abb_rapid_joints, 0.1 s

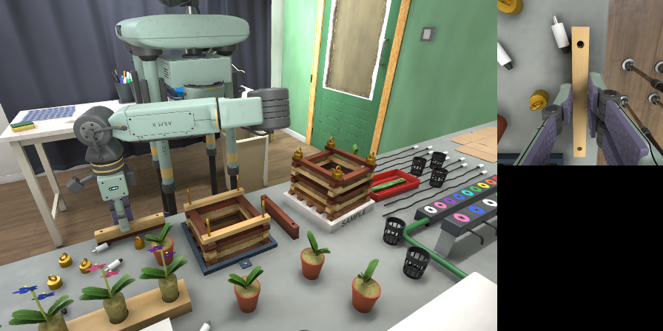R joints -11 105 84 120 74 87 -19, 482 -320 45, -1 0 -100, -100 1 1, 15. Torso joints 581. Base. Camera 1097 -297 471, -79 41 -46, 47 88 -1
MoveAbsJ [-11.0,105.0,84.0,120.1,73.6,87.2,-19.1], vmax, fine, tool0;
g_MoveTo 15.0;
Set_torso [580.7];
Set_base [0.0,0.0,0.0];

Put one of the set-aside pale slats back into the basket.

MoveAbsJ [-11.0,105.7,83.1,119.9,72.9,87.7,-19.4], vmax, fine, tool0;
g_MoveTo 8.7;
